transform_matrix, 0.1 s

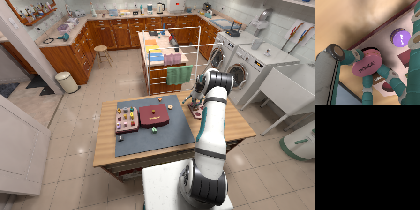R 650 -281 51, -1 1 -100, -100 -3 1, 33, tips 0 -24 146, 100 -33 140, 14 19 147, -14 20 146, -89 -29 145. Base. Camera 20 170 839, 64 -12 -76, -19 -98 0
matrix: 0.033 -0.999 -0.006 0.650 -0.999 -0.033 0.005 -0.281 -0.005 0.006 -1.000 0.051; gripper: 0.033; thumb: 0.000 -0.024 0.146; index: 0.100 -0.033 0.140; middle: 0.014 0.019 0.147; ring: -0.014 0.020 0.146; little: -0.089 -0.029 0.145
base: 0.000 0.000 0.000

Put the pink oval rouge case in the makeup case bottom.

matrix: 0.036 -0.999 -0.004 0.651 -0.999 -0.036 0.003 -0.281 -0.003 0.004 -1.000 0.050; gripper: 0.018; thumb: 0.000 -0.009 0.138; middle: 0.007 0.007 0.141; ring: -0.006 0.009 0.140
